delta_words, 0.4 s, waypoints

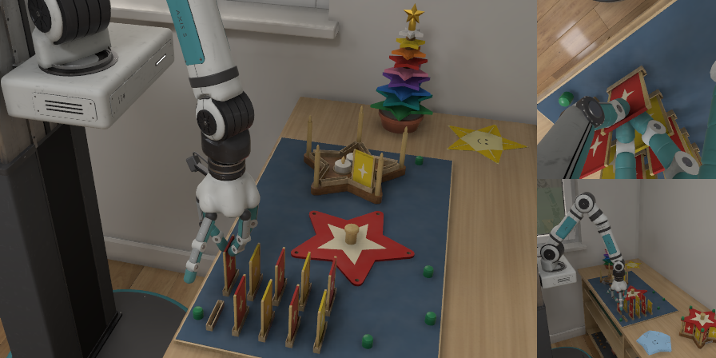R -65 700 872, 0 100 0, 97 0 -26, 3, tips 0 -9 147, 106 -34 135, 6 7 148, -7 8 148, -103 -34 137. Base. Camera 1561, 0 54 84, 100 0 0

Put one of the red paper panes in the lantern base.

R right 18 up 77 away 30 cw 3 close 3t500504497i495501503m496495497r504497497l501501501 B500500500
